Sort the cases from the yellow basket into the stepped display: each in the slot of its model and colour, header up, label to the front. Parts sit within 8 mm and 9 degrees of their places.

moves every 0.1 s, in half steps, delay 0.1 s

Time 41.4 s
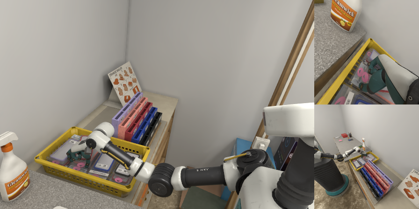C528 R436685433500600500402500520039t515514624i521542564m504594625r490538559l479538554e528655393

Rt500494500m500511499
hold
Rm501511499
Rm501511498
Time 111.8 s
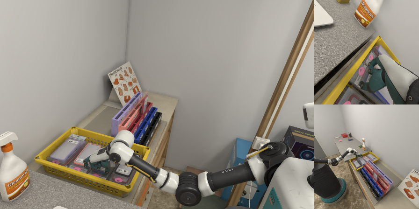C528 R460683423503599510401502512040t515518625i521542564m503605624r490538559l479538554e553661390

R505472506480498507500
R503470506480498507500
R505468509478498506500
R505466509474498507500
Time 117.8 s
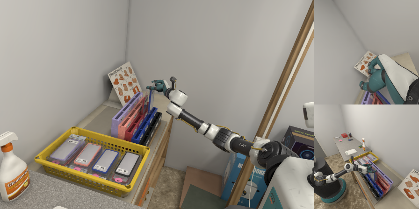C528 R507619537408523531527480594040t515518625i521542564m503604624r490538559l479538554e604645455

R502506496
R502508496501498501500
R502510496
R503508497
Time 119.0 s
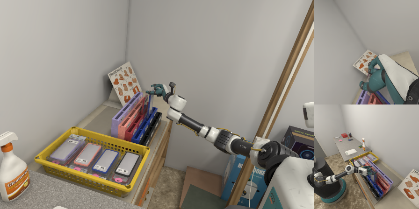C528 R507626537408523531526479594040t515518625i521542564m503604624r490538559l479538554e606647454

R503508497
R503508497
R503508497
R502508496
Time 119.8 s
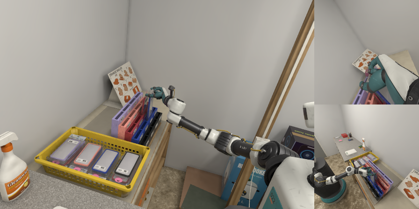C528 R506630536408523531526479594040t515518625i521542564m503604624r490538559l479538554e606649453

R504502504494500503500
R504502507494500503500
R504502507494500503500
R504502507494500503500
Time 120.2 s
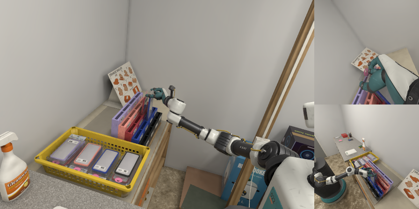C528 R507632537407522530526483595040t515518625i521542564m503604624r490538559l479538554e606649453

R505502506496500501500
R505502506496500501500
R504502507496500501500
R503504506
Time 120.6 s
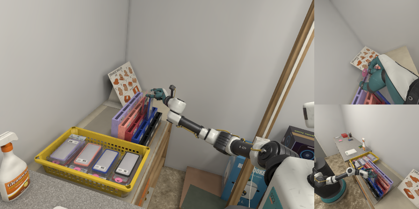C528 R507633539407522529526486595040t515518625i521542564m503604624r490538559l479538554e605649453

R503506503497500500500
R503506500
R501506499
R502508496
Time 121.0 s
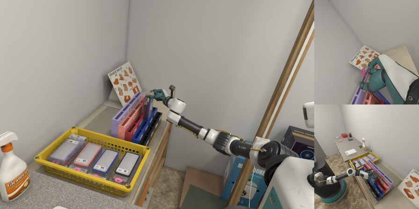C528 R507635541407523528526488596040t515518625i521542564m503604624r490538559l479538554e605649453

R503508497
R504508496
R504508496
R504508496
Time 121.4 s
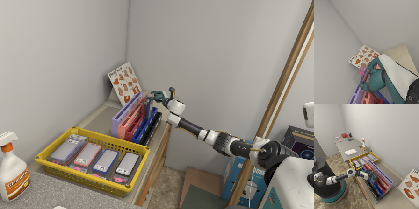C528 R507638540407523528526488596040t515518625i521542564m503604624r490538559l479538554e605650453

R503508497
R503508497
R503508497
R504508496
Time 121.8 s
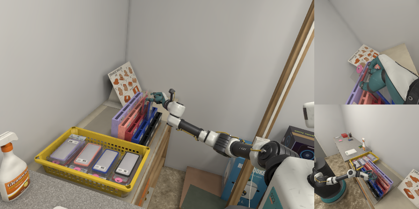C528 R508640540407523528526488596040t515518625i521542564m503604624r490538559l479538554e605651452

R504506496
R502506496
R502506496
R502506496
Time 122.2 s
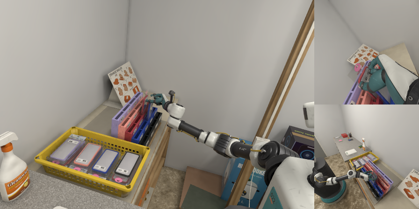C528 R508642540407523529526488596040t515518625i521542564m503604624r490538559l479538554e606651452

R503506497
R501504499
R501506499
R501494499
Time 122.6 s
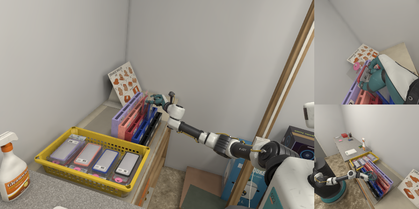C528 R508644540407523528526488596040t516518625i521542564m503604624r490538559l479538554e605652451

hold
hold
R502496496
hold
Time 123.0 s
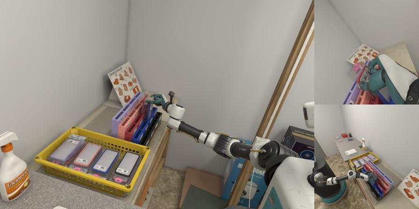C528 R508644541407523528526488596040t516518625i521542564m503604624r490538559l479538554e605652452

hold
Rt500487500m500508499
Rt501481499m500510498
Rt502483499m500510498
Rt500491499m500506499
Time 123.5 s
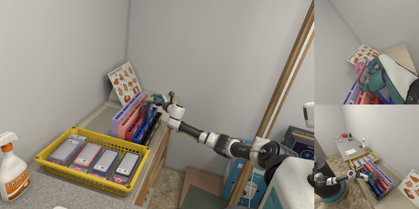C528 R508644540407523529526488596051t515509625i521542564m503610623r490538559l479538554e606652452

Rt499502500m501501501
Rt499506501m501499502
Rt499506501m501498502
Rt500504500
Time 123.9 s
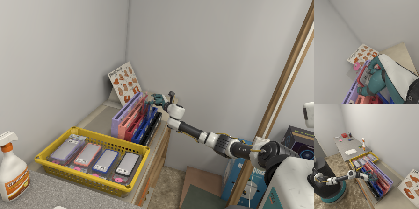C528 R508644540407523529526488596060t515504624i521542564m504615623r490538559l479538554e606652452

hold
hold
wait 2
R507474496
R514452495
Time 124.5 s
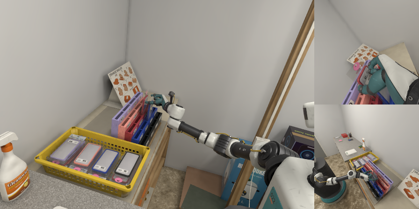C528 R508644540407523528526488596055t515508624i521542564m504614624r490538559l479538554e606652452

R529426490
R536418484500500497500
R521416473504496486500
R496430463507492472500
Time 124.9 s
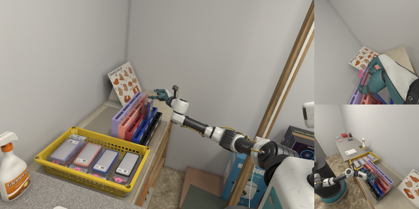C528 R513632539407523529527488596055t515508624i521542564m504613624r490538559l479538554e614644457

R472452460509488465500
R458474462509488462500
R450488465506486462500
R447492467506486462500
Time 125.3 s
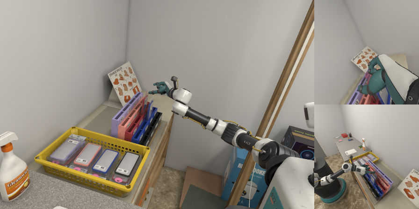C528 R509623532412541524516478596055t515508624i521542564m504613624r490538559l479538554e611640458

R449494470506486462500
R452496470506486462500
R456500472506484462500
R458504474505484463500
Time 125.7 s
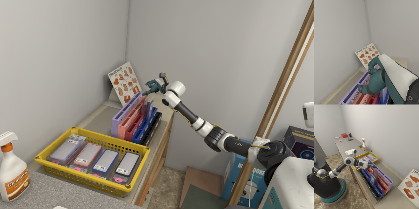C528 R499623526424562518500473596055t515508624i521542564m504613624r490538559l479538554e591644452

R462510475504486462500
R466518474501486462500
R470526476501486462500
R476532479499486463500
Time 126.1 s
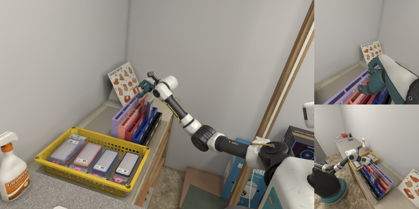C528 R491626521441580511482474595055t515508624i521542564m504613624r490538559l479538554e573639446

R480534480499486466500
R484534482499488469500
R489528485499492474500
R494518487500494482500
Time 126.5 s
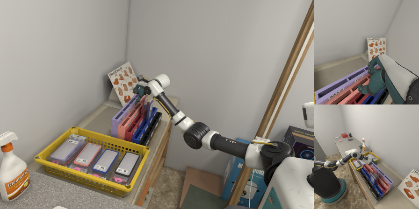C528 R487635518461592506468481593055t515508624i521542564m504613624r490538559l479538554e563633441

R499508490501496489500
hold
R503496497500500500500
hold
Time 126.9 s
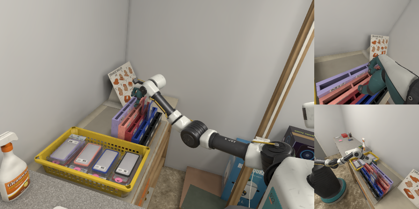C528 R486638516470595504463484592055t515508624i521542564m504613624r490538559l479538554e560630439

hold
B503498502
B510492509
B521483518
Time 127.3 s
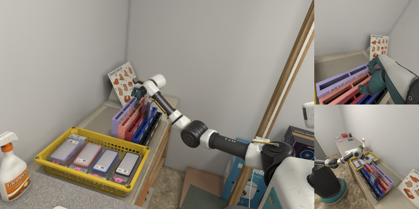C528 R486638516470595504463484592055t515508624i521542564m504613624r490538559l479538554e560630439

B531474527
B538469532
B541466535
B541466535
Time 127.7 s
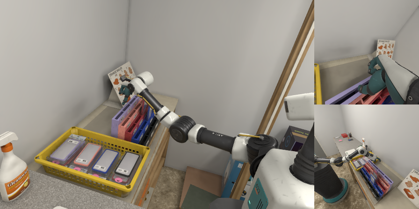C528 R464638518469595502457484589055t515508624i521542564m504613624r490538559l479538554e543629446

B536470532
B529477525
B519485517
B509493508
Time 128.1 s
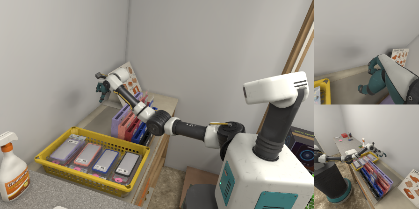C528 R434639519470595499449485585055t515508624i521542564m504613624r490538559l479538554e521631454

hold
hold
hold
hold
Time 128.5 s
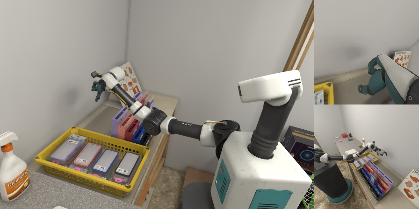C528 R431637518469595499448484584055t515508624i521542564m504613624r490538559l479538554e518631455

hold
hold
hold
hold
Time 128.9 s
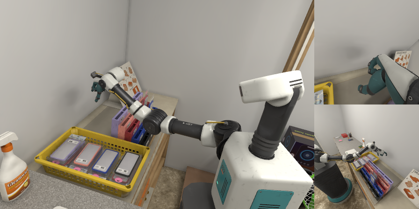C528 R430638518470595499448485584055t515508624i521542564m504613624r490538559l479538554e517630455

hold
hold
R496504487500494497500
R489512472503486495500
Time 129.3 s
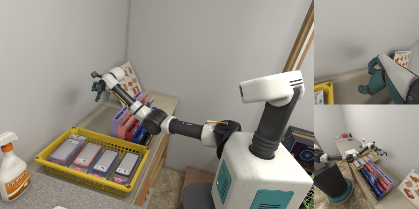C528 R430638518469595499448484584055t515508624i521542564m504613624r490538559l479538554e517630455

R483520457505478490500
R480526448505474488500
R476530441505470488500
R474534435505466488500
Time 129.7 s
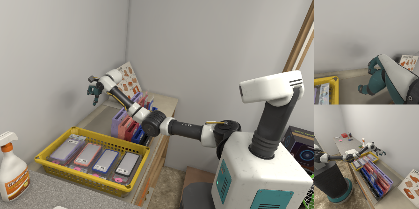C528 R427642511476597497436486576055t515508624i521542564m504613624r490538559l479538554e516631452

R475536433506464486500
R475538433505464485500
R477538429505464485500
R477536429506464486500
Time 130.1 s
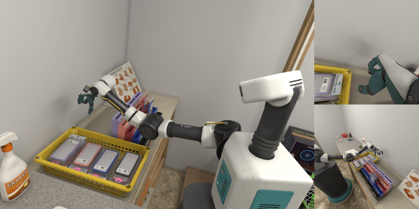C528 R422651498486599496419491557055t515508624i521542564m504613624r490538559l479538554e513632447

R480536429508466488500
R482534435506468489500
R487528447505474490500
R492520458503480492500
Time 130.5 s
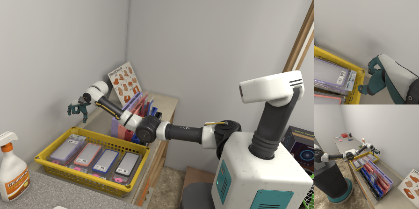C528 R417659485496600499407497536055t515508624i521542564m504613624r490538559l479538554e510632440

R497508473502488496500
R501502486
hold
hold
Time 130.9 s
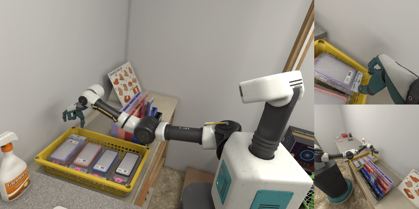C528 R416662479500600500404500526055t515508624i521542564m504613624r490538559l479538554e508631438

hold
R514508485503494500500
R526522472506486500500
R532548464509478498500
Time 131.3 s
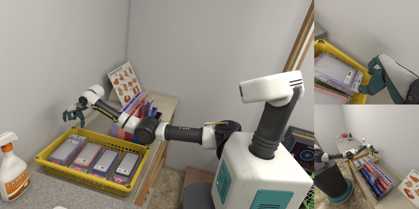C528 R416663479500600501403500525055t515508624i521542564m504613624r490538559l479538554e509633438

R529560469510476496500
R518568478507480496500
R509560489
R502544496
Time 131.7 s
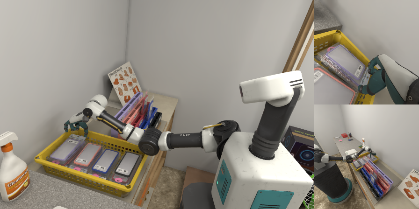C528 R421675473502600507401501511055t515508624i521542564m504613624r490538559l479538554e515647437

R499532499
R496518498
R499510499
R507502496
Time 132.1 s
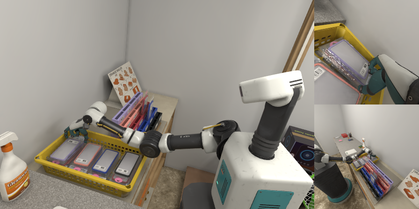C528 R421683473502600507400501510055t515508624i521542564m504613624r490538559l479538554e516649437

R516500494
R519498494
R520498495m500497501
Rm500496501
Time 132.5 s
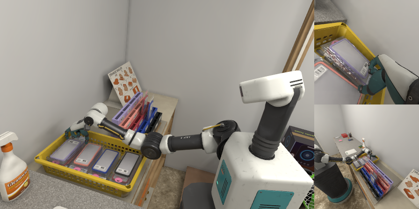C528 R422683472501600507400500510056t515508624i521542564m504615624r490538559l479538554e518651437

R506496497m500494502
Rm501493502
hold
Rm501496501
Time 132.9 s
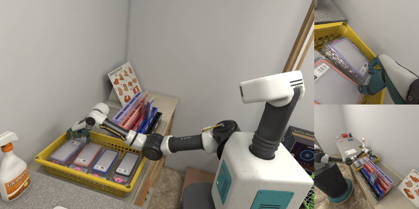C528 R424683472501600507400500510054t515508624i521542564m504612625r490538559l479538554e519653438

Rm500500501
Rm500503500
R504490499m500506499
R503476497m500507497
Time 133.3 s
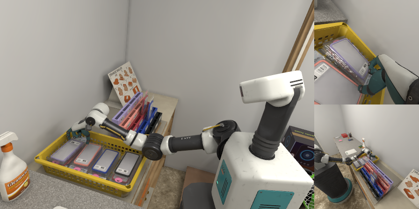C528 R424683472501600507400500510054t515508624i521542564m504612625r490538559l479538554e519653438

R501458499m499507497
R501444499m500500499
R499434501m500497501
R494428505499504501500m500495501
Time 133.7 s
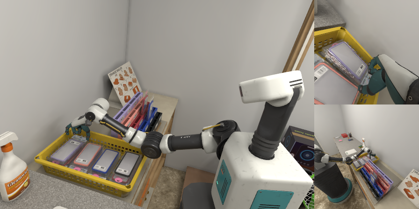C528 R424675472502600507400501510057t515508624i521542564m504617623r490538559l479538554e517651438

R484434515496512501500m500497501
R474452525491520502500
R470468529491520502500
R477478526494518503500
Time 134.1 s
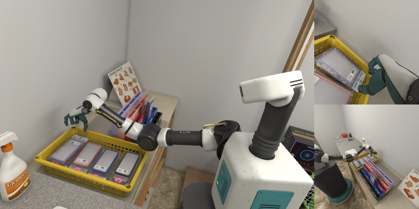C528 R419665476501600502402501519055t515508624i521542564m504613624r490538559l479538554e512641438

R486484515497512503500
R496490504
R500492500
hold
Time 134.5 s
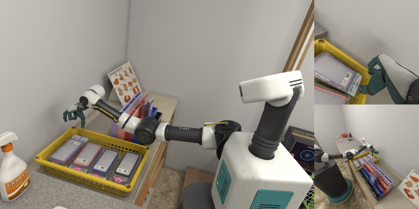C528 R416662479500600500403500526055t515508624i521542564m504613624r490538559l479538554e509632438

hold
hold
R507502478
R508508455500498500500
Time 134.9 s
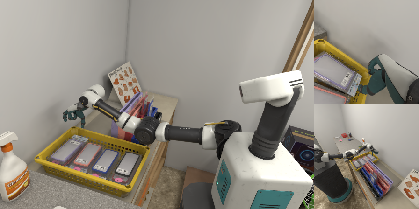C528 R416662480500600500403500526055t515508624i521542564m504613624r490538559l479538554e509632438

R511518431500494500500
R511524423500492500500
R512544420499490499500
R511556431499490499500
